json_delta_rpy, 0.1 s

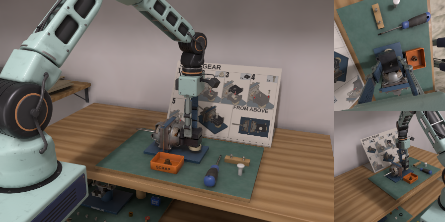R 535 -235 112, -1 -1 -100, -100 7 1, 51. Base. Camera -453 -464 533, 90 29 -34, 30 -95 0

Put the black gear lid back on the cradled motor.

{"arm": {"position": {"x": 0.1, "y": -0.1, "z": -1.9}, "grip": 0.31}}
